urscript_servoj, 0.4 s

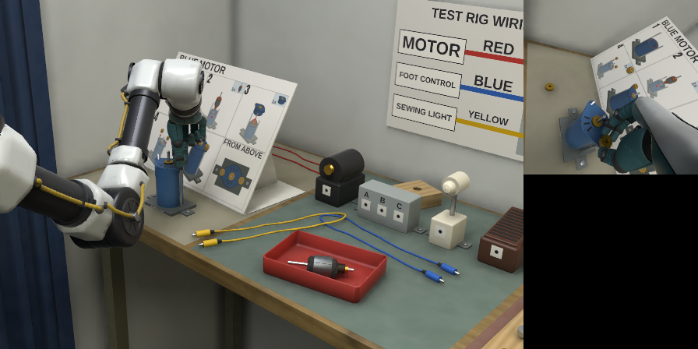R joints 47 16 84 21 -92 -9, 625 -326 979, 0 0 -100, 99 15 0, 14, tips 15 31 125, 24 61 126, 6 60 126, -10 40 66, -21 39 60. Torso joints 329. Base. Camera -664 -590 1477, 92 7 -38, 8 -100 2
servoj([0.8245, 0.2851, 1.4718, 0.3700, -1.6133, -0.1533])
rq_move(218)
set_thumb([0.015, 0.031, 0.125])
set_index([0.024, 0.061, 0.126])
set_middle([0.006, 0.060, 0.126])
set_ring([-0.010, 0.040, 0.066])
set_little([-0.021, 0.039, 0.060])
set_torso([0.329])
set_base([0.000, 0.000, 0.0000])

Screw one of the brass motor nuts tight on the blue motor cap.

servoj([0.8214, 0.1334, 1.4487, -0.1169, -1.6148, 0.3119])
rq_move(255)
set_thumb([0.016, 0.043, 0.122])
set_index([0.023, 0.055, 0.125])
set_middle([0.006, 0.056, 0.124])
set_ring([-0.010, 0.040, 0.063])
set_little([-0.021, 0.039, 0.057])
set_base([0.000, 0.000, -0.0002])
